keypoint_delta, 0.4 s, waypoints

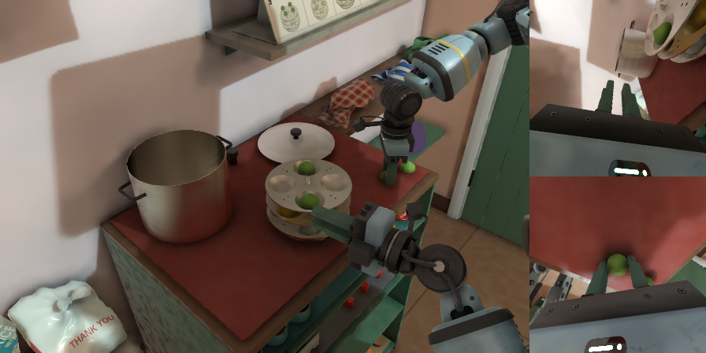R 279 676 880, -1 100 -1, 5 1 100, 35. L 72 518 560, -81 1 59, 1 100 -1, 16. Base. Camera 699, -3 60 80, 100 4 0

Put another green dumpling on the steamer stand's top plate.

R500500500500500505500500495
